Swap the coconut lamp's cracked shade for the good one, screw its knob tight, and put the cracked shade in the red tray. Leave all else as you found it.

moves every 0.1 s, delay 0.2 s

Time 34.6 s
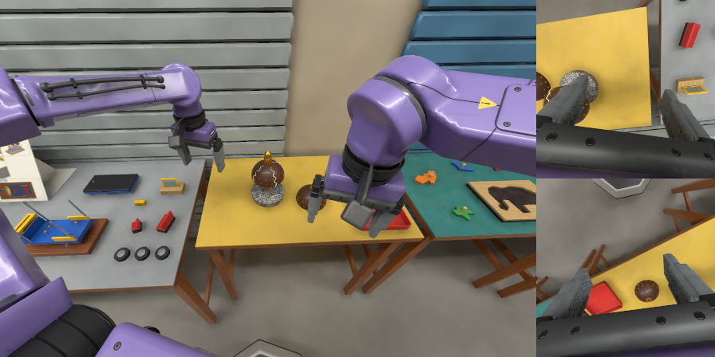C546 R534580300500600500404500528094e601523250 L457598359500600500404500528094e404532295 E516546

hold
B504500505
B514500519
B527501538
L499502504 B538502554
L498503505 B544503563
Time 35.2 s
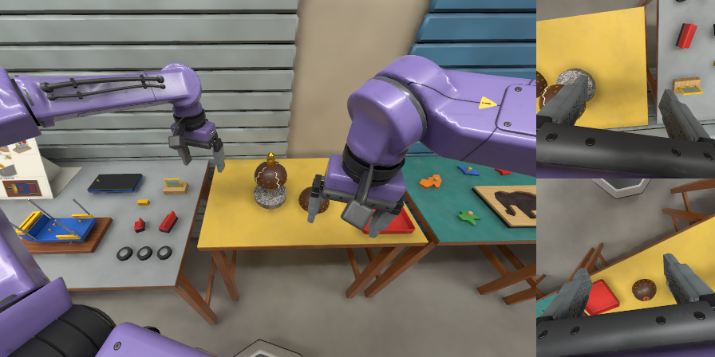C546 R534580301500600501404500528094e601523252 L457598360500600501404500528094e404532297 E516546

R498501504 B546503564
L498500499 B543502558
B535502547
B523501532
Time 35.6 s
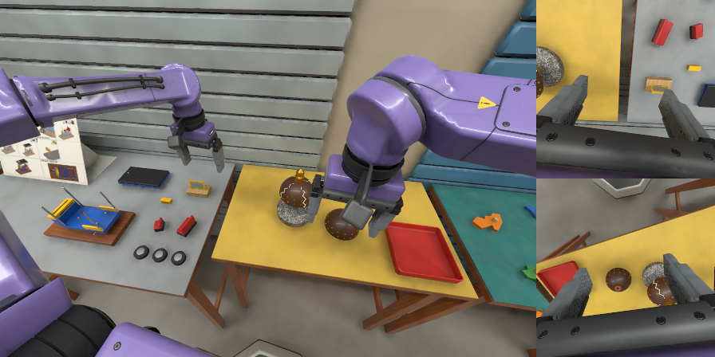C547 R534580300500600500404500528094e601523249 L457599359500600500404500528094e404532294 E516546

L501498497 B510500514
R501499496 L502498497
hold
hold
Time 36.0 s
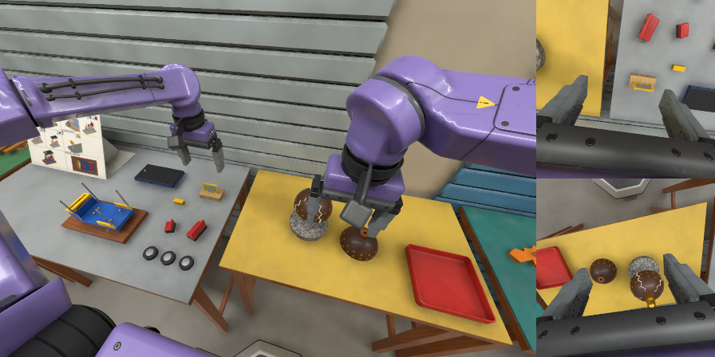C546 R534580300500600500404500528094e601523249 L457599359500600500404500528094e404532294 E516546

hold
hold
hold
hold
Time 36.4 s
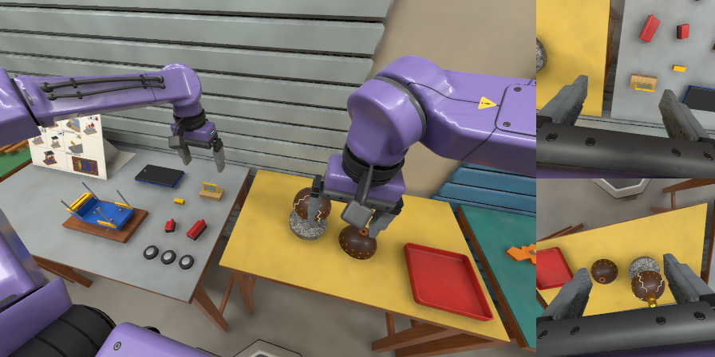C546 R534580300500600500404500528094e601523249 L457599359500600500404500528094e404532294 E516546

hold
hold
hold
R501501502 L501500501500502500500
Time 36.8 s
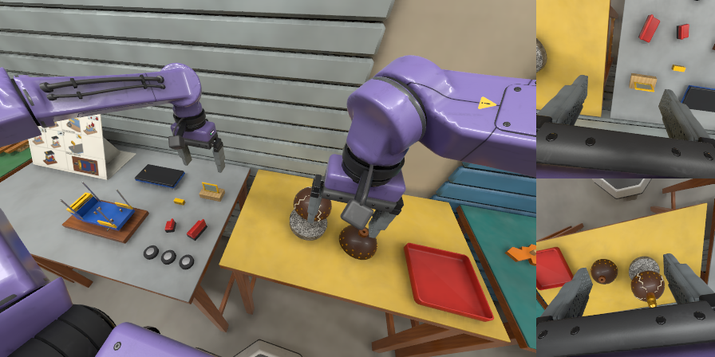C546 R534580300500600500404500528094e601523250 L457598359500600500404500528094e404532295 E516546

R510503505500503500500 L507498499500509500500
R522505511500507500494 L514497498500519500497
R539509519500512500500 L524495497500533500500
R551512526500515500497 L532495498500543500500e511506514
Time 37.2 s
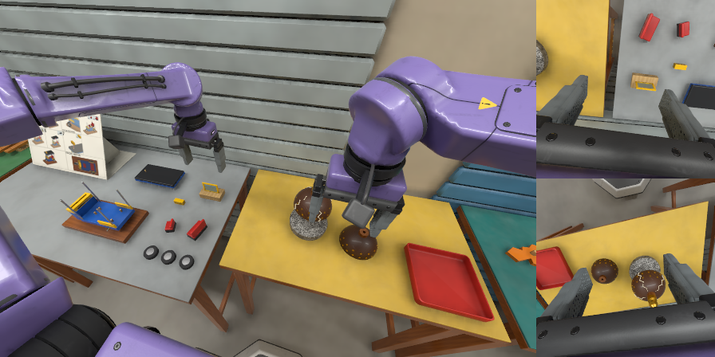C546 R537581302500600500405500531087e603523249 L459598359500600500407500536091e405532296 E516546

R559515530500517500500 L537495498500550500500e514507517
R561516531500518500496 L539496498500553500496e516508519
R561516531500519499500 L539496497500554500500e517507518
R561516531500519499497 L538497496500554500500e518508518
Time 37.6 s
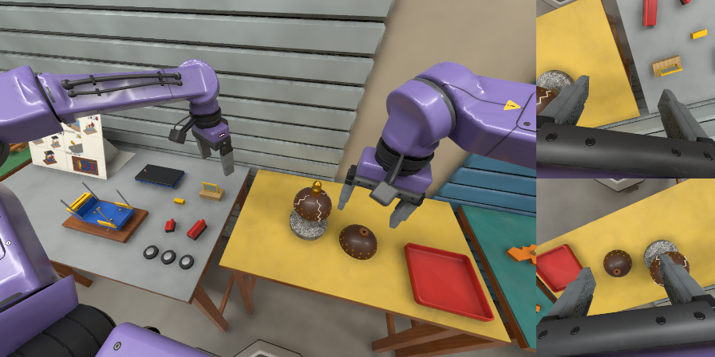C546 R555585311499600500412500548080e609528247 L470596358500600500438500579087e409533301 E516546

R562516532500519499500 L538498497500554499500e520509518
R562516532500519499496 L538499497500553499496e521510518
R562517532501519499500 L539500497500553499500e522510518
R560516531501518499500 L539501497500554500500e523511518
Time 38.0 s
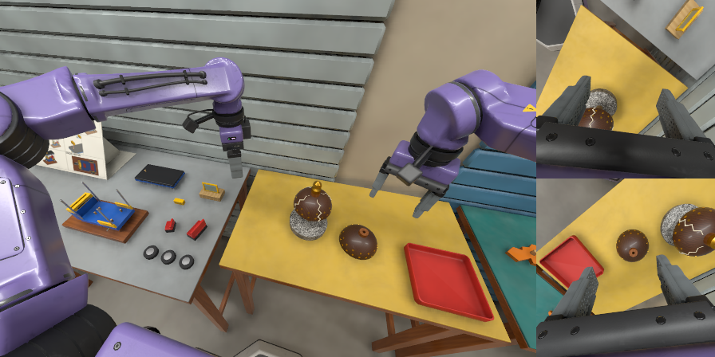C546 R575591321499600499425500566073e613532247 L483595357500600500497500600083e416536307 E516546

R554515527501516500500 L539501497500554500500e524513518
R546513524500514500497 L539502496500554500497
R535510518500510499500 L539502496500554499500
R524507513501507499500 L538503497500554499500
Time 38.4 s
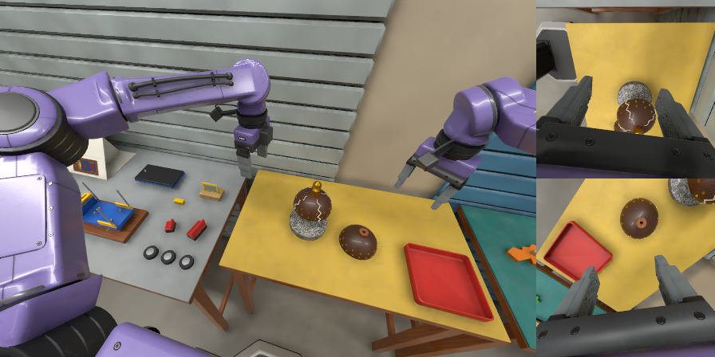C546 R592595330499600500437500578070e615536249 L494596356499600500550501587080e422539311 E516546

R513503507501504499500 L538503497500554499500
L538503497500554499496e529518513
R502500501 L539503496500553499500e530519512
L538503497501553499500e531520511
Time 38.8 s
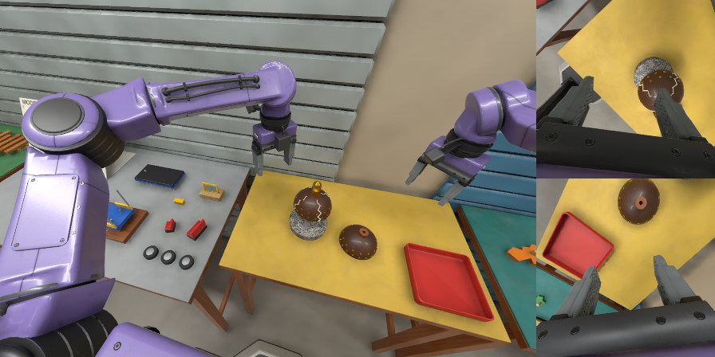C546 R600598334500600500444500583070e615538251 L507597355500600499591501541076e432543316 E516546

L538503497501554500500e533519509
L538504497501554500496e534519507
L538504497500554500500e536519505
L538504496500552499500e536519503
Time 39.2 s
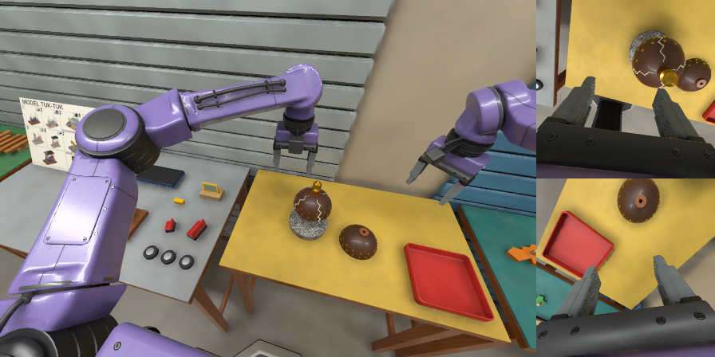C546 R600598334500600500444500583070e615538252 L522598354499600500596501471072e446551321 E516546

L534503497500547499500e534517501
L529502497500540499500e529514499
L521501498500531500500
L515501498500522500497
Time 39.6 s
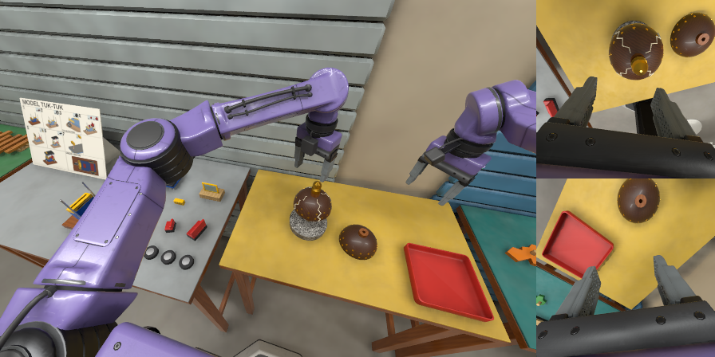C546 R600598334500600500444500583070e615538252 L534599353500600500566500425072e457557321 E516546

L509501499501512499497
hold
hold
L500500500500500500500
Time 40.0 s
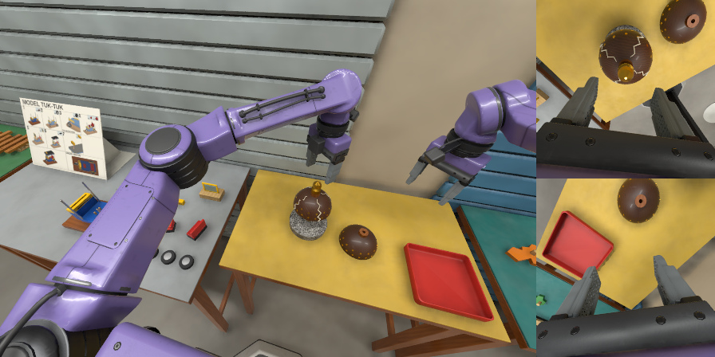C546 R600598334500600500444500583070e615538252 L538599352500600500550500413069e461559321 E516546

hold
hold
hold
hold
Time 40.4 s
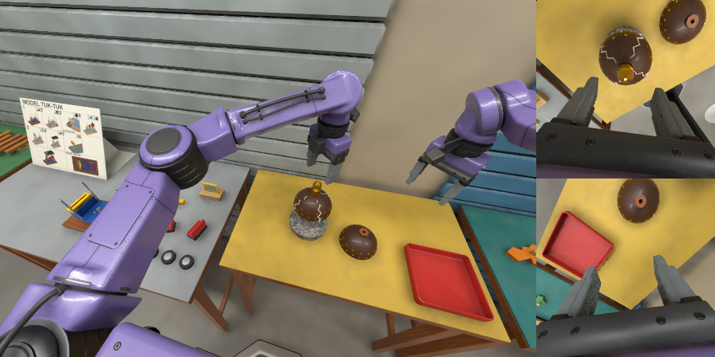C546 R600598334500600500444500583070e615538252 L538599352500600500550500413069e461559321 E516546

L499509500500504500493
L500519501500508500481
L500532501500510500500
L501537501500509500496
L500536501e496523504
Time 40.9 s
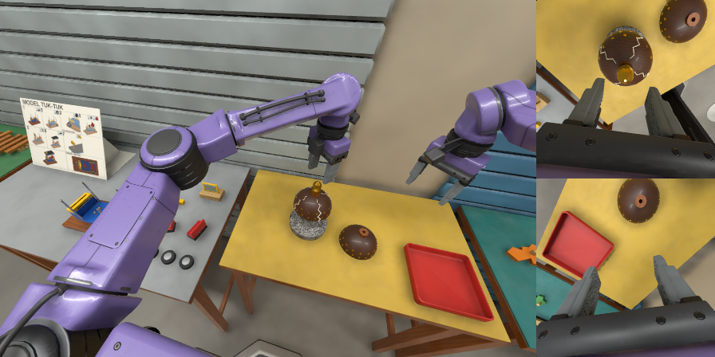C546 R600598334500600500444500583070e615538252 L538603353500600500545500411050e461562321 E516546

L500530500
L499522500
L500516500
L500510500
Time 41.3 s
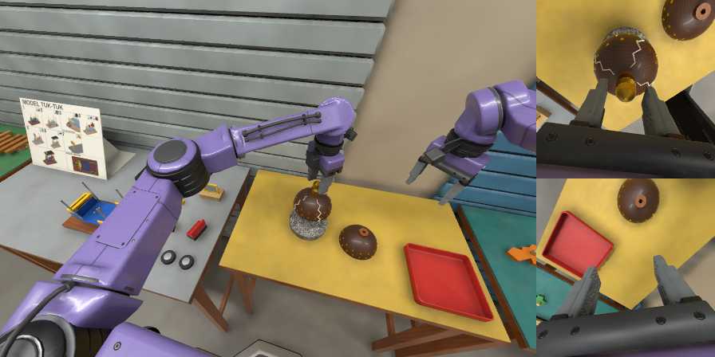C546 R600598334500600500444500583070e615538252 L538615353500600500539500408046e460568322 E516546

hold
hold
L499500500500500500471
hold
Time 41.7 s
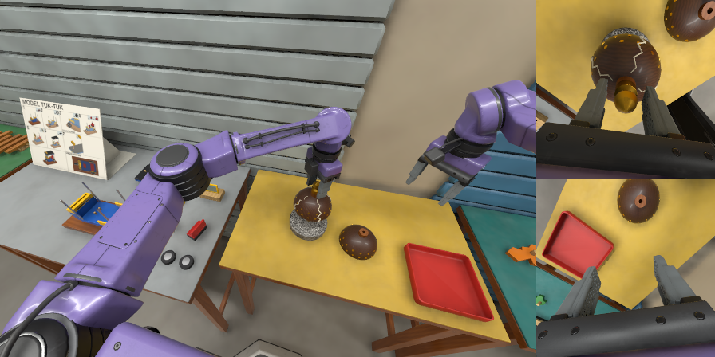C546 R600598334500600500444500583070e615538252 L538618353500600500539500408046e460570323 E516546

hold
hold
hold
hold
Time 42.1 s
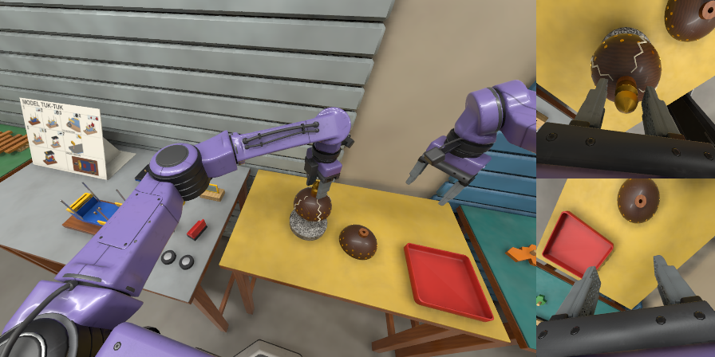C546 R600598334500600500444500583070e615538252 L538618353500600500539500408046e460570323 E516546

L500500500
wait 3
L500502500
L500504500500497500500
L500504500500481500500
L500504500500462500500e500495500
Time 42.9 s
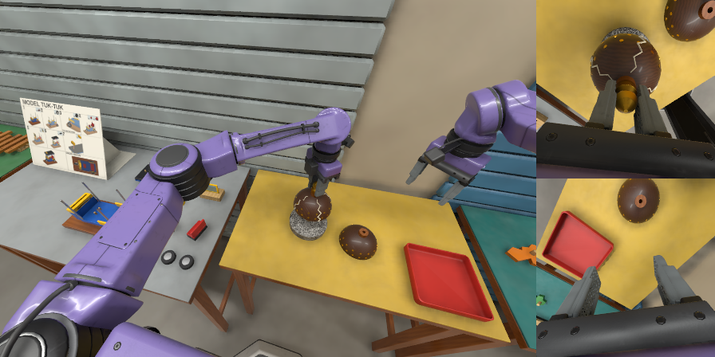C546 R600598334500600500444500583070e615538252 L538618353500600500540500408027e460570323 E516546

L500504500500444500500e499490499
L500504500500435500500e500488499
L500504500500430500500e500484498
L500504501500429500500e500483497
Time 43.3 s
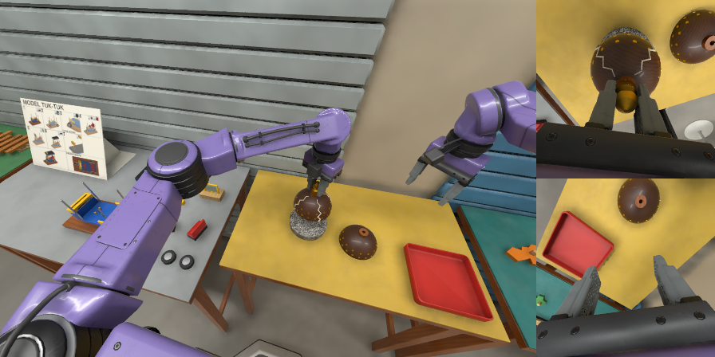C546 R600598334500600500444500583070e615538252 L538618353500600500581500441027e460566323 E516546

L500504501500428500500e501482496
L499504501500428500500e502482496
L499503501500427500500e502481495
L499503501500428500500
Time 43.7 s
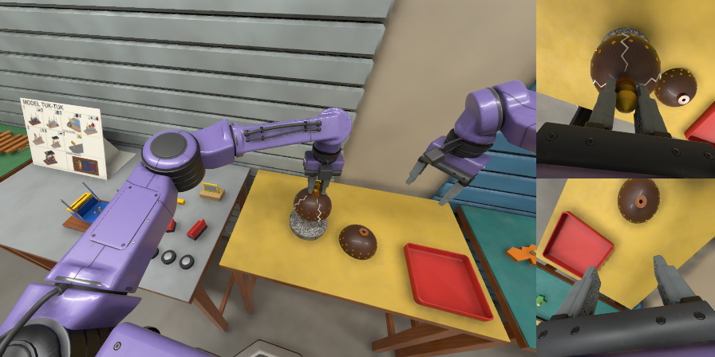C546 R600598334500600500444500583070e615538252 L538618353500600500598500519027e460560322 E516546

L499502501500428500500e504482494
L499502500500428500500
L499501500500427500500
L499501500500427500500e507482492
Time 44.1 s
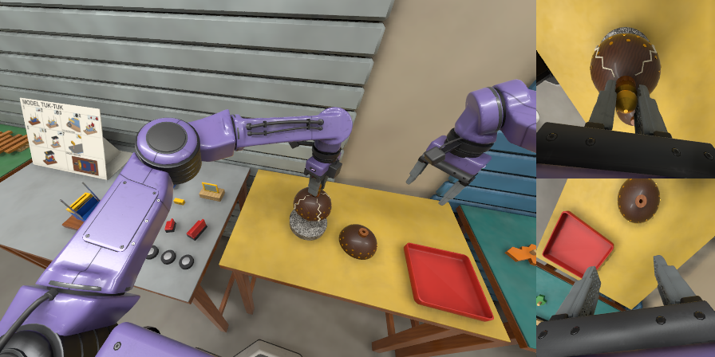C546 R600598334500600500444500583070e615538252 L538618353501600500553500585027e461553319 E516546

L499500500499428501500
L498500500499428501500
L498500500499428500500e510482489
L498500499500428500500
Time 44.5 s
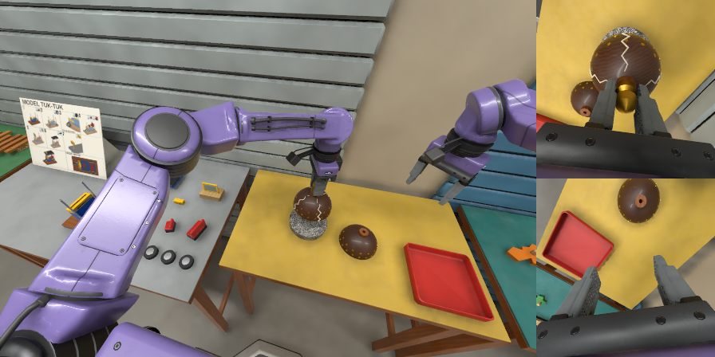C546 R600598334500600500444500583070e615538252 L538618353500600500472500596027e464547316 E516546

L499500499500428500500e510485489
L499500499500428500500
L499500499500428500500
L499500499500428500500
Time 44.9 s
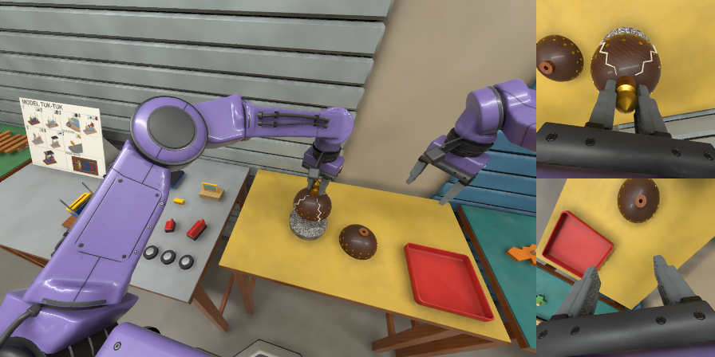C546 R600598334500600500444500583070e615538252 L538617353500600500410500544027e467541312 E516546

L499500499500428500500e514487486
L499500499500429500500
L499500499500433500500
L500500499500440500500
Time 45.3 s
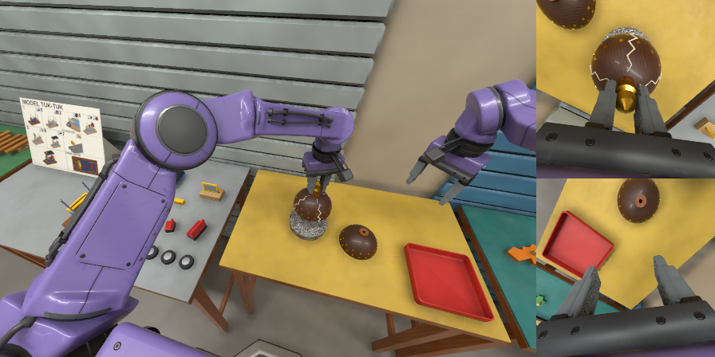C546 R600598334500600500444500583070e615538252 L538618353500600500407500463027e472537307 E516546

L500500499500458500500
hold
hold
hold
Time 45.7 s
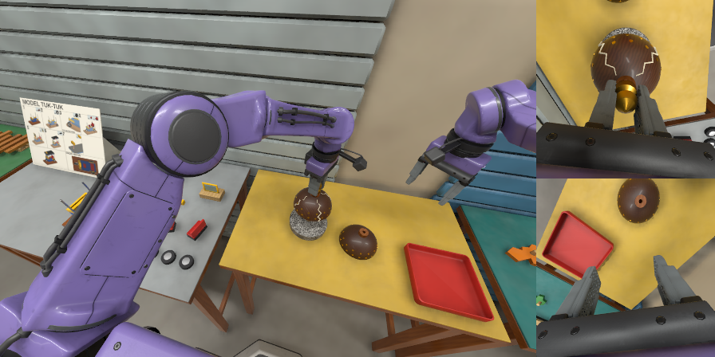C546 R600598334500600500444500583070e615538252 L538618353500600500438500421027e475535304 E516546

hold
L500500499500500500513
hold
hold
hold
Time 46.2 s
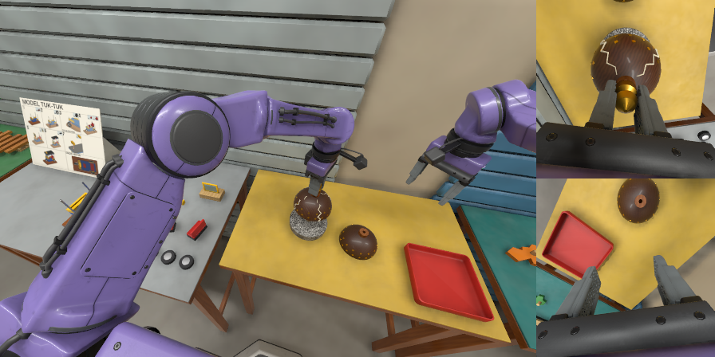C546 R600598334500600500444500583070e615538252 L538618353500600500441500419040e476535303 E516546

L500500500500503500500
L500500500500519500500e494504507
L500500500500538500500
L499500501500555500500
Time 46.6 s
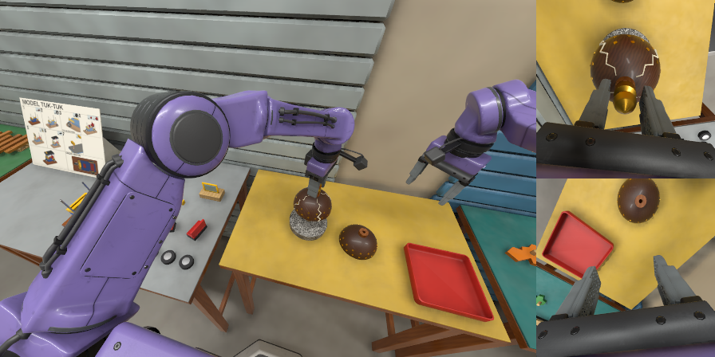C546 R600598334500600500444500583070e615538252 L538618353500600500439500420040e476535303 E516546

L499499501500565500500
L499500500500569500500e485512516
L500500500500571500500
L500500500500571500500
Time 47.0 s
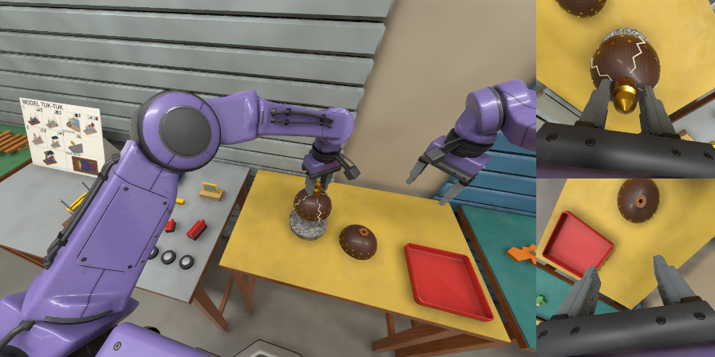C546 R600598334500600500444500583070e615538252 L538618353500600500404500471040e472537307 E516546

L500500500500571500500e487516514
L500500500500571500500
L500500500500571500500
L499500500500571500500e490517512
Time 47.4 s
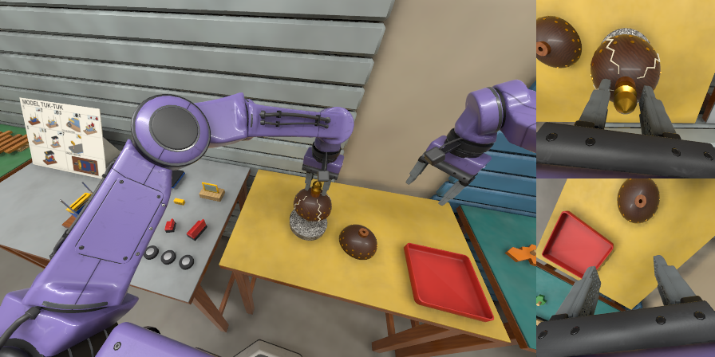C546 R600598334500600500444500583070e615538252 L538618353500600500419500559040e467543313 E516546

L499500500500571500500
L500500500500572500500
L500500500501572500500e492519510
L500500500501571500500
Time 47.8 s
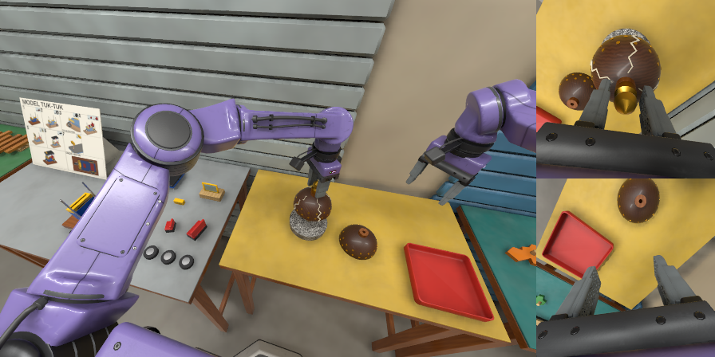C546 R600598334500600500444500583070e615538252 L538618353500600500489500599040e463548317 E516546

L499500500500571500500
L500500500500571500500e493519507
L500500500500571500500
L500500500500571500500e496522507
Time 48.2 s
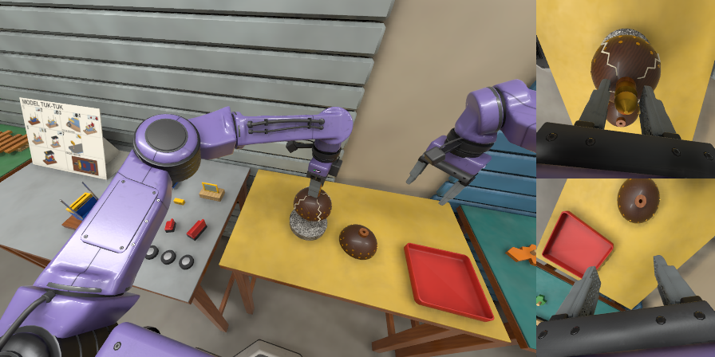C546 R600598334500600500444500583070e615538252 L538617353500600500558500581040e462553319 E516546

L500500500500571500500
L500500500500571500500
L500500500500571500500e499519504
L500500500500571500500
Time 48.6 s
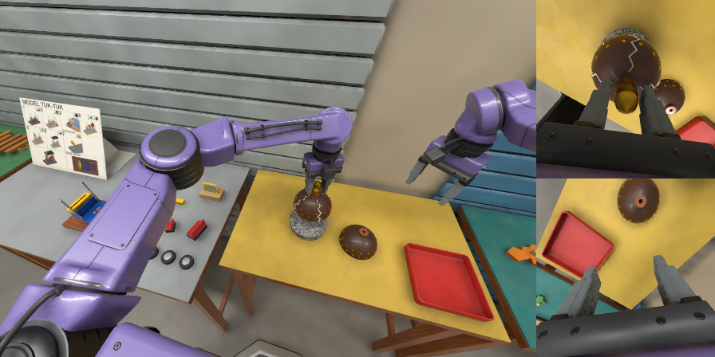C546 R600598334500600500444500583070e615538252 L538618353500600500600500502040e460561321 E516546

L500500500500571500500
L500500500500567500500e499518502
L500500500500560500500
L500501500500541500500
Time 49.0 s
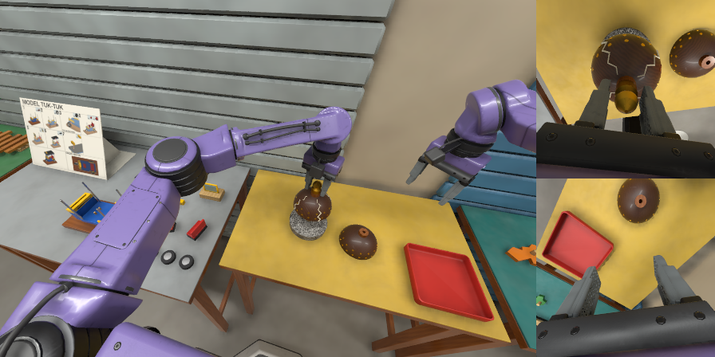C546 R600598334500600500444500583070e615538252 L538617353500600500576500435040e460565322 E516546

L500500500500522500500
hold
L500500500500502500477
hold
